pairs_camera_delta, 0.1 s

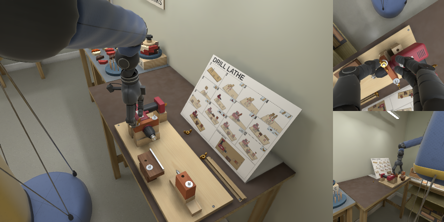R -122 25 916, 0 73 69, 10 -68 73, 36, tips 0 -32 177, 15 27 178, -15 27 178. Base. Camera 749, 0 -78 -63

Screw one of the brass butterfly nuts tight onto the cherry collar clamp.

position x=-1 y=-2 z=+4 rotation rx=+0.0 ry=+6.7 rz=+5.5 grip=-15 thumb thumb_x=+0 thumb_y=+5 thumb_z=-1 index index_x=+0 index_y=+0 index_z=+0 middle middle_x=+0 middle_y=+0 middle_z=+0 | base forward=+0 left=+0 turn_left=+0.0
